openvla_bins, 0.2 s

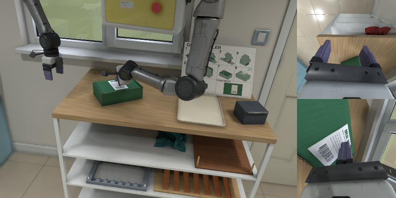R -162 -108 1327, -41 17 90, -24 -97 8, 0. L -484 -128 1260, -7 87 48, 28 -45 85, 80. Base. Camera 659, 6 -88 -48

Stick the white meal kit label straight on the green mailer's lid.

115 120 150 103 132 116 1 128 128 128 128 128 128 217 128 128 128
